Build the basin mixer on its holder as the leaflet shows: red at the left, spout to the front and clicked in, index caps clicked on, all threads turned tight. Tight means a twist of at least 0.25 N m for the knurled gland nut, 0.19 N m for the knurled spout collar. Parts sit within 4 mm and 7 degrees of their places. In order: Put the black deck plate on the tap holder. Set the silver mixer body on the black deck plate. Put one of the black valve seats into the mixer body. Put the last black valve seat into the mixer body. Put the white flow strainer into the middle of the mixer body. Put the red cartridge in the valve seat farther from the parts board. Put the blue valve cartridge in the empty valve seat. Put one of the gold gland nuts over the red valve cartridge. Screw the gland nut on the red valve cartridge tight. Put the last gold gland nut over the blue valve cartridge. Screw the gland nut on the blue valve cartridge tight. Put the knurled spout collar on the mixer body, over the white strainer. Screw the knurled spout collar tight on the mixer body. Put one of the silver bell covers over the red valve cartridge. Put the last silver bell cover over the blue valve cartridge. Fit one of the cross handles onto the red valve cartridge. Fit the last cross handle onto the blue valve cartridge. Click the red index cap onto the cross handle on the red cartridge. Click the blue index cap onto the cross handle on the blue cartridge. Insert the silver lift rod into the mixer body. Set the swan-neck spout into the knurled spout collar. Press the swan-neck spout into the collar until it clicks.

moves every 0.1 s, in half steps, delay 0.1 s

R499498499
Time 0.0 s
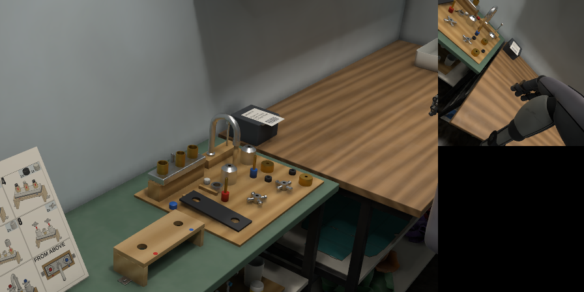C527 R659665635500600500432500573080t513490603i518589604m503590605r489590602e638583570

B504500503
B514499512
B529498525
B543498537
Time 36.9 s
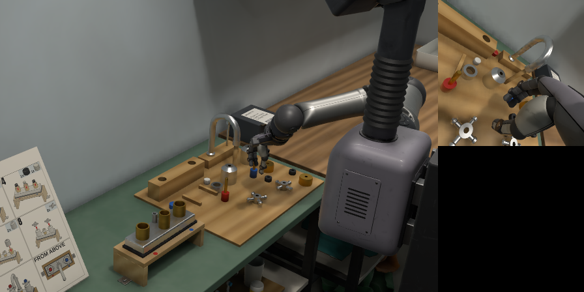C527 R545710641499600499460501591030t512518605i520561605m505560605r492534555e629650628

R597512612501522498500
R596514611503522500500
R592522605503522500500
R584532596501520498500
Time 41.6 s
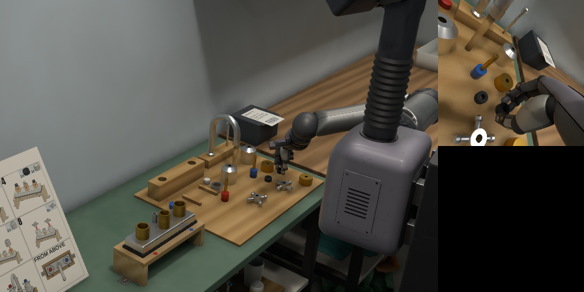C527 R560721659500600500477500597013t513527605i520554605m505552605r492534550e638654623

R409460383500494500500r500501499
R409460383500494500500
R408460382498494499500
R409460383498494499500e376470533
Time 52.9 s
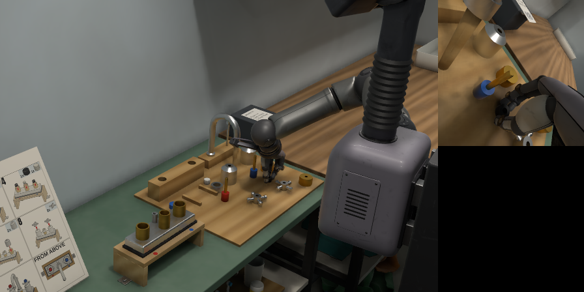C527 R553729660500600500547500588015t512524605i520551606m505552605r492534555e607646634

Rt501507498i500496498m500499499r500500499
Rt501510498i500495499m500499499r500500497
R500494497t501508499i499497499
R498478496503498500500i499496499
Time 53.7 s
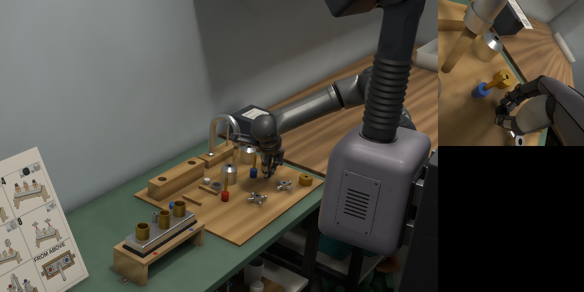C527 R552723658500600500544500590014t512525605i520551606m505552605r492534551e609646634

R423452392500472500500
R418456385500472500500
R418458382500472500500e420476497
R418458382498472499500e409476491
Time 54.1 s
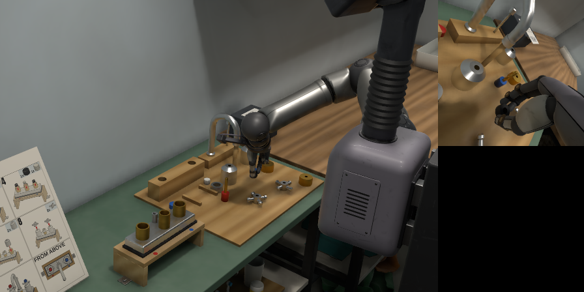C527 R540716642500600501530499595014t512525605i520551606m505552605r492535550e602642634

R418458382498472499500e408476487
R416458381498470499500e403474481
R418458382500470500500e399476472
R416458381500470500500
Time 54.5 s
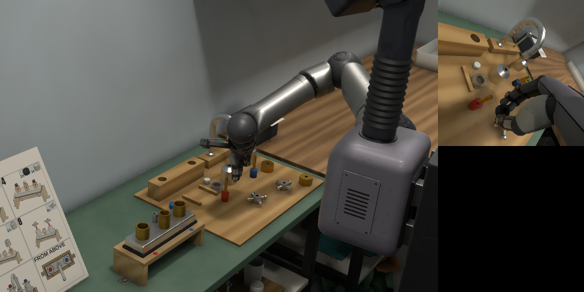C527 R527709624500600500515500599014t512525605i520551606m505552605r492535550e588638633

R418458382500472500500
R416458381500472500500
R416458381500472500500e401476444
R417458379500470500500m500497499e407482440
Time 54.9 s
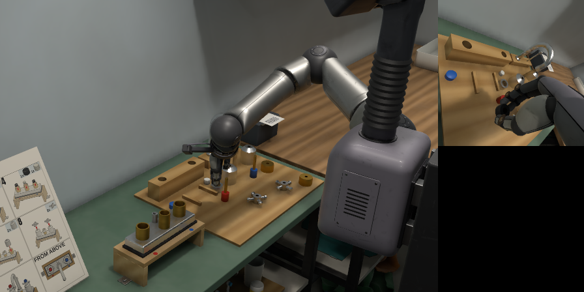C527 R514703606500600501499499600014t512525605i520551606m505552605r492535550e571633627

R418458382500470500500t502507498i499495498e412484434
R419464384497470500500e419488432
R424474390499472502500t502508498r500500499e426494433
R442498415499480502500i499495499
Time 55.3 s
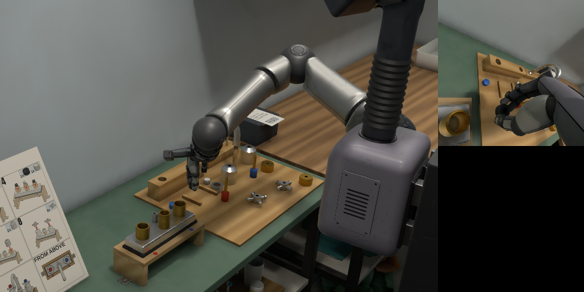C527 R501697588500600501484499599013t513525605i520551605m505552605r492535550e557630617

R463518444500486500500
R483524471
hold
hold
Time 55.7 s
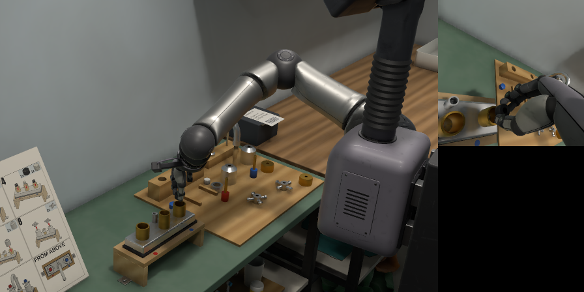C527 R495699579501600500476500597013t513525605i520551606m505552605r492535549e549631609

hold
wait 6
R503502500
R506504499
R506508499
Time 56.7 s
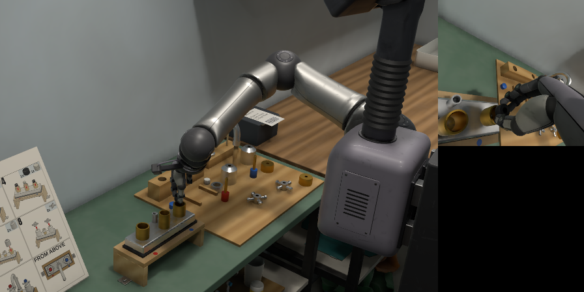C527 R495699579500600500476500597013t513525605i520551606m505552605r492535549e549632609

R504512498
R501516498
R501516498
R501512498
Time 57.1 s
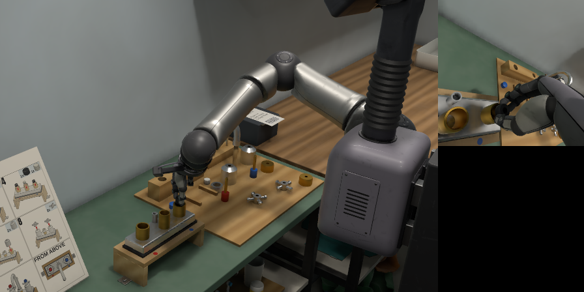C527 R495701579500600500476500597013t513525605i520551606m505552605r492535549e548632609

hold
hold
Rt501506499i499496499m500498499
Rt500502500i500499500m500499500
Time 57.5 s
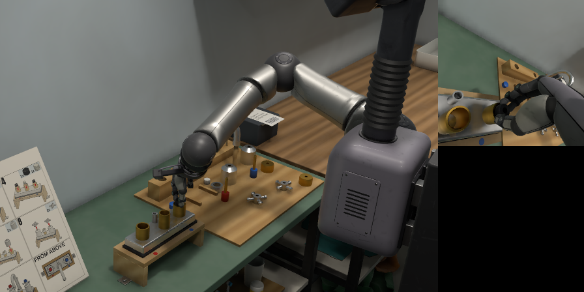C527 R495702579500600501476499597013t513525605i521551606m505552605r492535549e548633609

Rt500499500i500501500m500501500
Rt500498500i500502500m500502500
Rt500497500i500504500m500504500
Rt500496499i500505500m500505500
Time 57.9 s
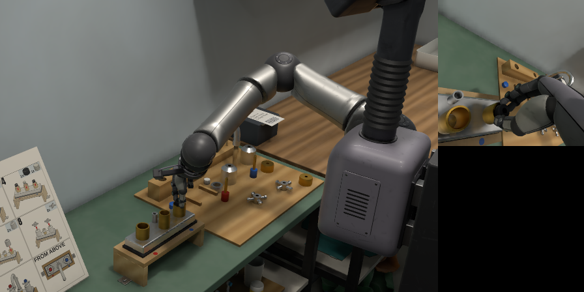C527 R495702579500600501476499597016t513523605i521551606m505552605r492535549e548633609

Rt500494500i500511500m500509501r500499503
Rt500497500i500511500m500509501r500499505
Ri499507499m500510501
Ri499500500m500502501r500500504
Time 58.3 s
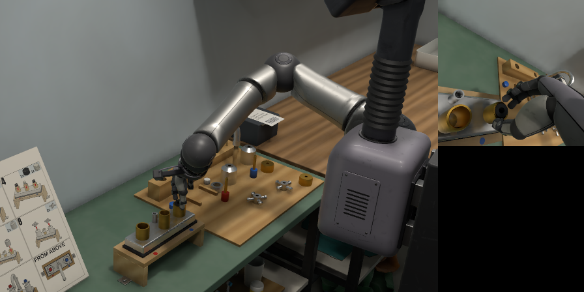C527 R496703579500600500476500597029t512518605i521561606m505560605r492534551e548633609

R501496498m500498500
R500480500500504500500
R502466507500506500500t500501500m500499500
R510470536499512502500i500499500m500499500e524488522
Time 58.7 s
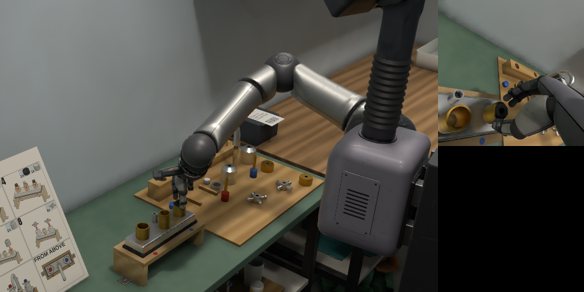C527 R496702579500600500476500597030t512518605i520561606m505561605r492534555e548633609

R519484569499516502500e540496540
R528508599500520500500e554510557
R531522618500522500500
R533534624500524500500
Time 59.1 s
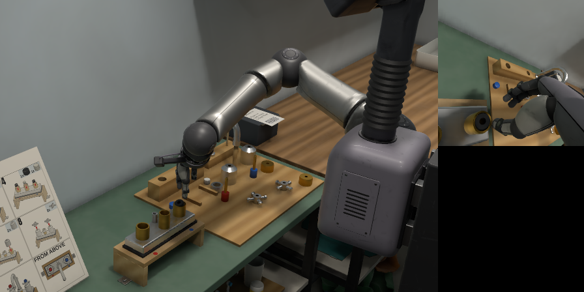C527 R497699587500600500483500599028t513519605i520560606m505560605r492534555e553631614

R532538626500524500500
R531540628502524501500e559522545
R529540626502522501500e557526541
R528542628500520500500e555526537
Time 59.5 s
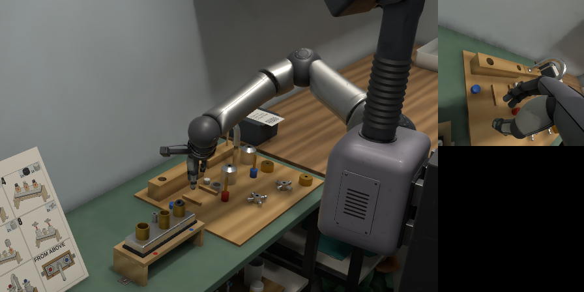C527 R502705607500600500496500600028t513519605i520560606m505560605r492534555e563634622

R528542628501520498500e546526529
R526542627500520500500e540526524
R528544625502522501500e535528520
R526542621502520501500e530526517
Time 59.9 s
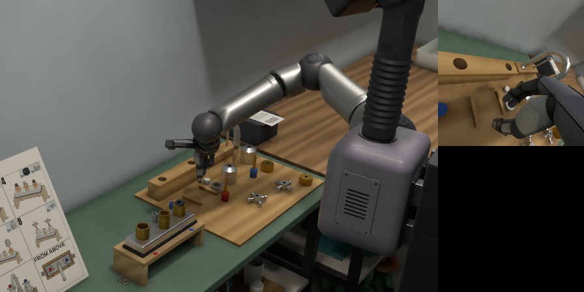C527 R506712627500600499507501600028t513519605i520560606m505560605r492534555e571638627

R524540614502518501500e521524512
R520534593500516500500e512520507
R514528568502512501500e506522505
R510520539e503514503
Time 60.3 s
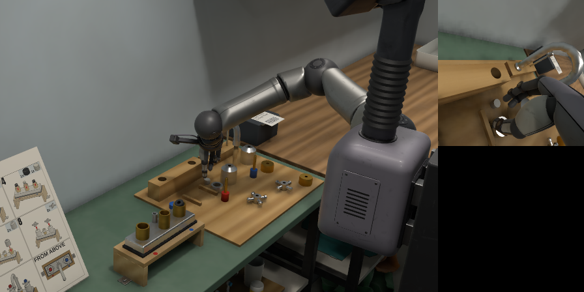C527 R510718646500600499518501598028t513519605i520560606m505560605r492534555e575642629

hold
hold
R500498500
hold
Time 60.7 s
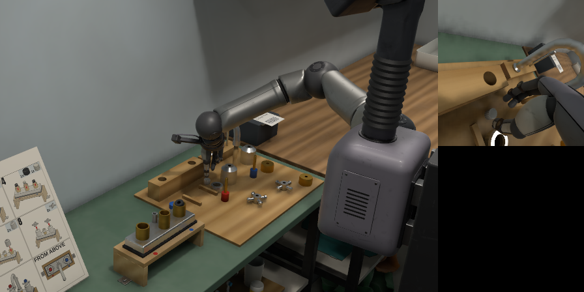C527 R511721651499600500521500598028t513519605i520560606m505560605r492534555e575644630

hold
hold
hold
hold
R498498496
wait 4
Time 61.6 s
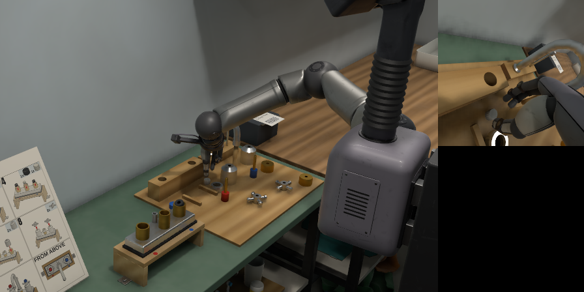C527 R511721651499600500521500598028t513519605i520560606m505560605r492534555e575644630

R503514497500500497500
R501530498
R501542498
R501538498
R500526497
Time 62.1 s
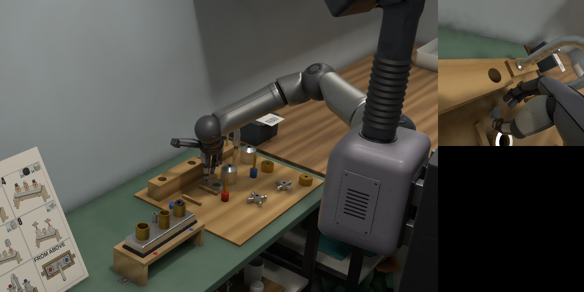C527 R511725651500600500521500598028t513519605i520560606m505560605r492534555e573645629

hold
R501504498
hold
hold
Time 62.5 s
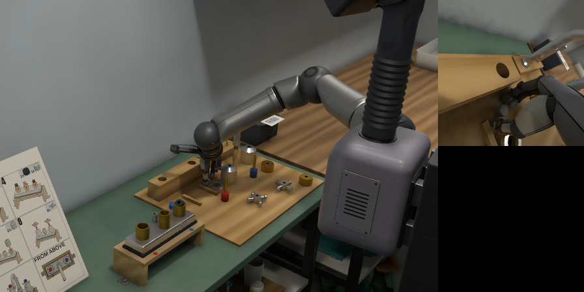C527 R511728651500600500521500598028t513519605i520560606m505560605r492534555e572647629

Rt500506500i500494500m500495500
hold
Rt500506500i500494500m500495500
Rt500506500i500494500m500494500
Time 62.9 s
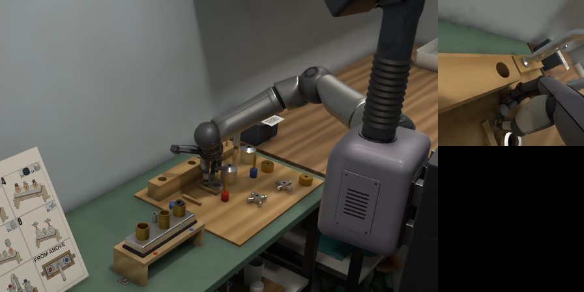C527 R511728651500600500521500598019t513524605i520555606m505556605r492534555e572647629

Rt500505500i500494500m500495500
Rm500494500
Rt500500499i500499499m500494499
Rm500496500
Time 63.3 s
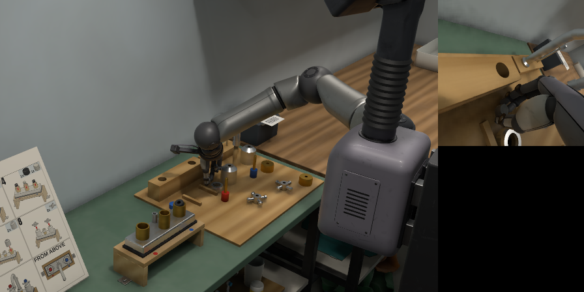C527 R511728651500600500521500598012t512526605i520552606m505550606r492534555e572647629

Rt501509498i500495499m500499499
R500498497t501512497i499494499m500499499r500500498
R498490493t501510498
R495476483r500500498
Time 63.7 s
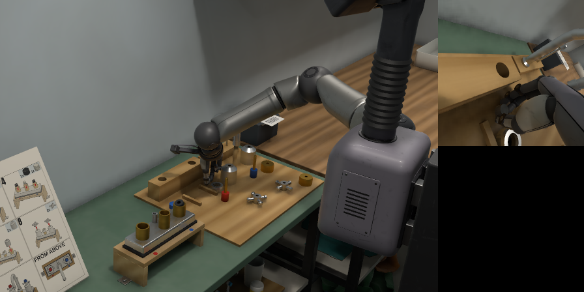C527 R511728651500600500521500598011t512527605i520551606m506550606r492534554e572647629

R490458461500494500500r500500498
R481444431500490500500r500500498e497476497
R474436405500484500500e488470493
R468432387500482500500e483468489
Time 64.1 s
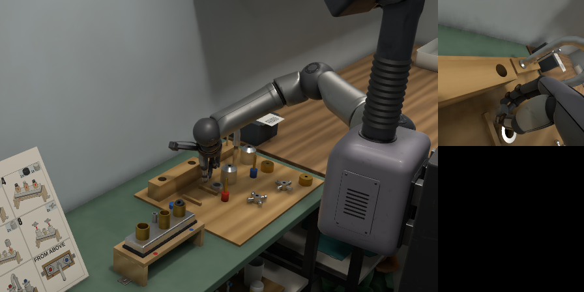C527 R509722645500600500518500598011t512527605i520551606m506550606r492534552e572644629

R465432377500480500500m500497498r500501498e473466483
R465432372500480500500e466466478
R465436369500480500500i499494498e459466472
R465440369500478500500t502509498i499493498e452468467
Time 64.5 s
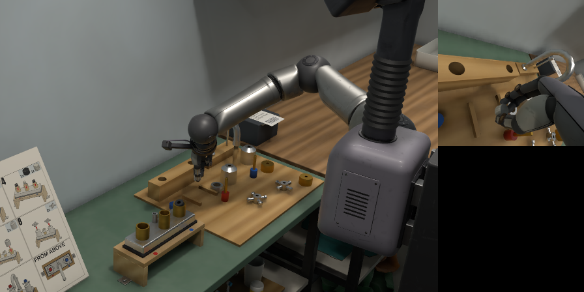C527 R504712626500600500507500600011t512527605i520551606m506550605r492535550e569639626

R464444366498478499500e445474460
R465450364498480499500i499494498r500500499e441478455
R464454363498480499500e436478446
R464458360500482500500e434480439
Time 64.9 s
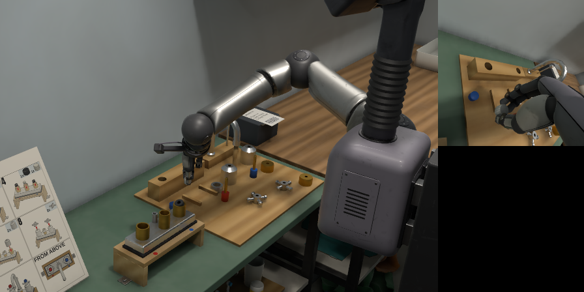C527 R498703606500600500496500600011t512527605i520551606m506550605r492535549e561634621

R464458360500480500500e433484433
R464462360500480500500e434488429
R465464362500480500500e436488423
R467468366500482500500e441478414
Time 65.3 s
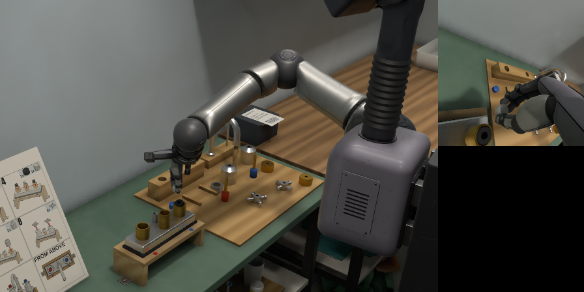C527 R492697584500600500485500599011t512527605i520551606m506550605r492535549e550632611

R470482384500484500500e451474417
R479502414500488500500
R487516446
hold
